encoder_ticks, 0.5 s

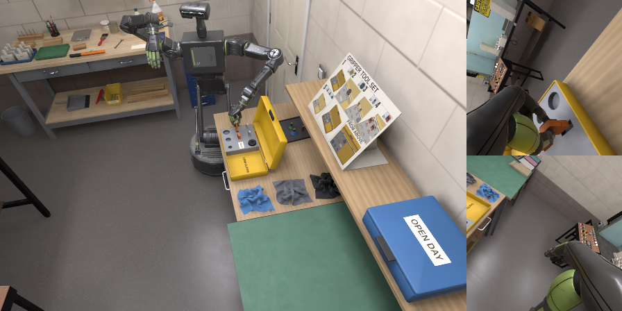R joints -17 134 60 102 -66 83 -132, 406 -213 505, 0 0 -100, 100 0 0, 96, tips 15 -12 123, 21 106 124, 4 106 125, -13 107 122, -28 104 102. L joints 97 56 -119 103 100 -25 -50, 514 205 92, 37 7 -93, -19 98 0, 4, tips 15 -32 124, 16 -56 125, 7 -45 62, -10 -43 56, -22 -42 51. Torso joints 420. Base. Camera 2005 266 1397, -68 -4 -73, 0 100 -6
1859,3575,2728,3213,1293,2989,551,96,15,-12,123,21,106,124,4,106,125,-13,107,122,-28,104,102,3153,2691,700,3215,3188,1761,1483,4,15,-32,124,16,-56,125,7,-45,62,-10,-43,56,-22,-42,51,420,0,0,2048

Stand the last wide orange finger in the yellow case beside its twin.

1859,3575,2728,3213,1292,2989,551,96,15,-12,123,21,106,124,4,106,125,-13,107,122,-28,104,102,3148,2687,700,3211,3184,1764,1483,0,16,-44,120,18,-44,120,7,-45,62,-10,-43,56,-22,-42,51,420,0,0,2048
